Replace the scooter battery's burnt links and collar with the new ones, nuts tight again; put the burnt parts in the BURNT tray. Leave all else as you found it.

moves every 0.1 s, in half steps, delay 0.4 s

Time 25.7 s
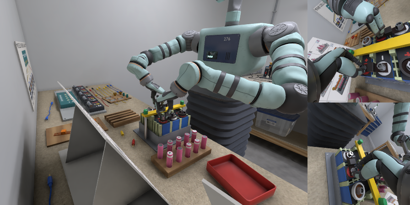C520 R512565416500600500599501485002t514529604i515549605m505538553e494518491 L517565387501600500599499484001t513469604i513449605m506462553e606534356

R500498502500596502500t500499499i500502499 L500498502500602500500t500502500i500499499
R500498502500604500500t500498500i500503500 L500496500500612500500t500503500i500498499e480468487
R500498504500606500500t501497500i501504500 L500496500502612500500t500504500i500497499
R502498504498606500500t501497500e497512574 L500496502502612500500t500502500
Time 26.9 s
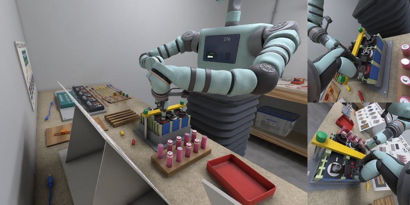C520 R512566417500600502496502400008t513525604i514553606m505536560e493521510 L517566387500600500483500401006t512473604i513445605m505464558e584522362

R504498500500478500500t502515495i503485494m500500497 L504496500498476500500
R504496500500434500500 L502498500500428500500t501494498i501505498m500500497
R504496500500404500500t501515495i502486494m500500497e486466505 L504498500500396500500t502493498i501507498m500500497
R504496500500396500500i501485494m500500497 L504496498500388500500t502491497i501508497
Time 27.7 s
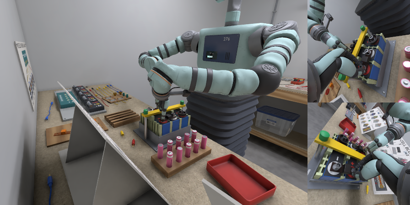C520 R512565417500600501523501403002t512529604i514549605m505537559e492520510 L516565387501600499511499401001t512470604i513449605m505463558e586522361

R504496500500394498500m500500498 L504498500502388502500m500500498
R504496500500394500500 L502496500500388502500m500499498e507534522
R504496500500418502500t500507498i501493498m500500499 L502496500500414502500t501493498i501507498m500500499
Rt499500500i500500501m500500501 L502496500500460504500t500499500i500499500m500500501
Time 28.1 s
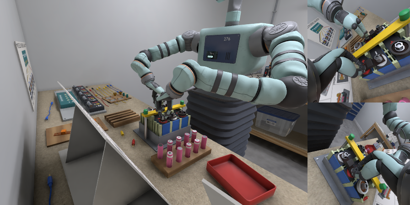C520 R512565416500600501586501449002t514529604i513549605m505537555e492517500 L517565387501600499583498445001t513469604i513449605m505463555e603529354

R502496502502518502500t499499500i500501500 L502496500500516502500t499500500
R502498502502570502500t499499500i500501500 L502498500500572498500t500501499i500498500
R500498502500600502500t500498500i500502499 L502498502500604498500t500502499i500498500
R500498502500610502500t500498500i500503500 L500496502500612500500t500503500i500498500e480470489
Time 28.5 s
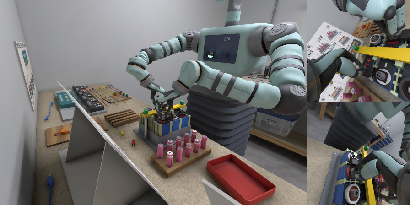C520 R512565416500600500599500512002t515528604i513549605m505537554e495514483 L517565387500600500599500511002t513470604i513449605m505463553e606536358

R500498504500612500500t500497499i499504499e491514586 L500494502502612502500i500499500
R500498504498612500500i500502500 L500494502502612502500
R502498504498612502500t500499500i500502500m500500501 L500494502502612500500
R504498504498610500500i500502500m500499503e503512536 L500496502500612500500t500502500m500501502
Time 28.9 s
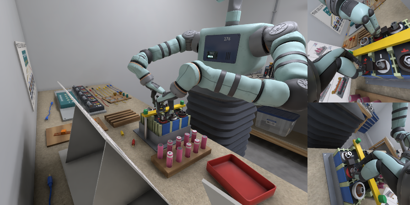C520 R512565416499600501590501457006t514525604i513551605m505537555e493516493 L517566387501600499590498457005t513472603i513445605m505463555e606531354

R504498502498610500500t499504501i500496500m500500507 L500496502500612500500t500497500i500504500m500500508
R502496500498610500500i500496500 L500496502500612500500m500500507
R502494500498586502500t499505500 L502496502500586500500i500504500
R504496500498540502500t501500500i500496500 L504496502498538500500t500497500i501505500
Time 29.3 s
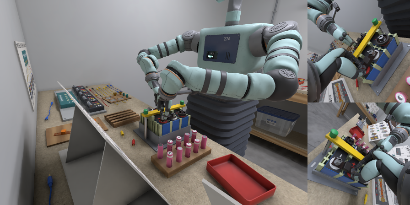C520 R512565417499600502527502404010t514523604i513554605m505537556e491516508 L517565387500600500525500403007t513474604i513445605m505463555e594525357

Rt501505499i500496499 Lt500499500i501503499
R506498500t502511497i502491497m500500498 L504496500498500500500t500492497i501508497m500500498
R504498502502476500500t502517494i502486494m500500497 L504496500498476500500t501486495i502513495m500500497
R504498502502430500500t502511497i502491497 L504498500500430500500t501485495i502514495
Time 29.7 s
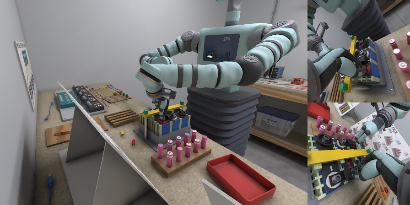C520 R512565417500600500459500409005t512526605i513551605m505537562e494523508 L516565387500600501457501410003t513472604i513448605m505463562e576517368

R504498500500398500500t501505498i501495498m500500497 L504498500500398500500t502486495m500500497
R504496500500390500500i501494498e486462499 L504496498500388500500
R502496500500390500500t501507498i501492497m500500497 L504496498500386502500t503486495m500500497
R500496498500388500500t501509497i501490496 L504498498500386502500e581532469
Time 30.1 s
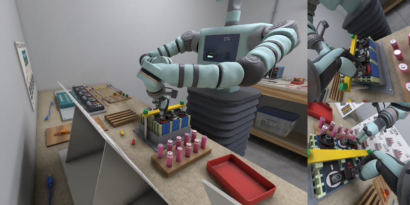C520 R512565417500600501473501404002t512529604i513550605m505537560e493523508 L516565388500600499470499405001t512471604i513450605m505463560e577517367

R502496498500388498500t501511497i502489496m500500497 L504498498502386502500
R504496500500388498500t501512496i502487495 L504496498502386502500i503515494m500500498e548520488
R504496500500386498500t501514495i502486495m500500498 L504498500500388502500
R504496500500386500500m500500498 L502498502500388502500
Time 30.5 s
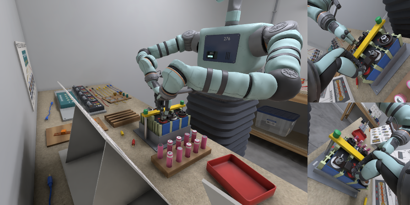C520 R512565417499600501553502415002t512529604i513550605m506537557e490515508 L517565387501600498552498415001t512470604i513449605m505463557e595524356

R504494500500414500500t500507498i501493498m500500499 L502496500500412502500t501493498i500508498
R504494502500460502500t499500500i500501500m500500501 L502496500500458502500t500499500i499499500m500500501
R504496502500516502500t499499500 L502498502498516500500t500501500i499498500
R502498502502570502500t500499500i500502500 L502498502498572500500i500498500e509480482
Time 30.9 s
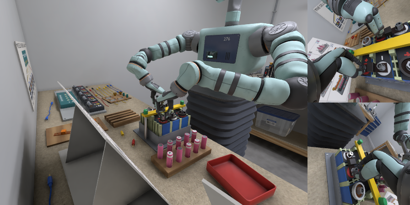C520 R512565416500600500599500485002t513529604i513549605m506537555e492514491 L517565387501600500599499483001t513469604i514449605m506463555e606529353

R502498502502602502500t500499500i500503500 L502498500500604500500t500502500i500498500
R500498502500610502500t500499500 L500496500502612500500t500503500i500498500
R500498504498612500500 L500494500502612500500i500498500e460478507
R500498504498612500500t500499499e493498572 L500494502502612502500
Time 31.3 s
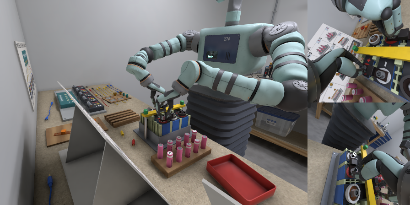C520 R512565416500600500600500497005t513526604i513550605m506537555e494513484 L517565387501600499600499496003t513471604i513447605m506463556e606532355

R502498504498610500500 L500494504502612502500
R504498504498610500500t500499500m500500502 L500496504500612500500t500501500i500501500m500500502
R504496502498610500500t500503501i500497501m500499507e508530512 L500496502500612500500t500496501i500505500m500500507
R502496500498610500500 L500496500500612500500
